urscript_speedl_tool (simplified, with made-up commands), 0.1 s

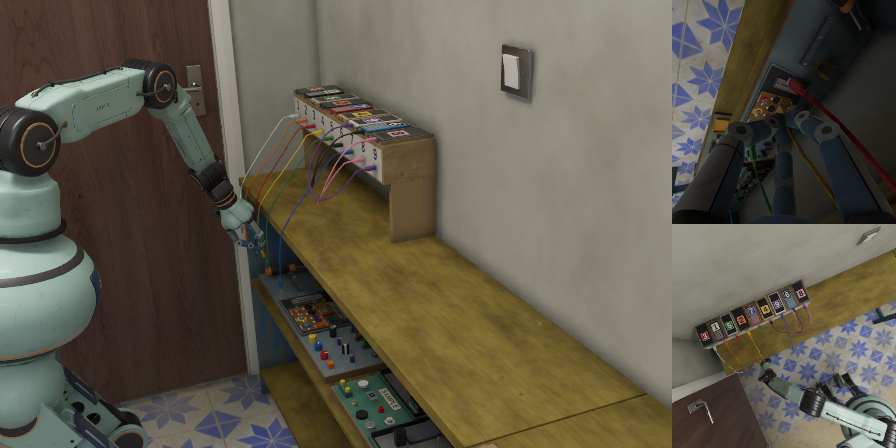R -254 812 1900, 42 89 17, 84 -46 29, 0, tips 0 -6 147, 7 4 148, -7 4 148. Base. Camera 1460, -2 37 93, 100 5 0

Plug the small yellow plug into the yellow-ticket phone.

speedl(in_tool([0.000, 0.005, -0.010, 0.00, 0.00, 0.00]), a=5)
rq_move(255)
set_thumb([0.000, 0.011, -0.003])
set_index([-0.018, -0.009, -0.010])
set_middle([0.022, -0.005, -0.008])
set_base([0.000, 0.000, 0.00])
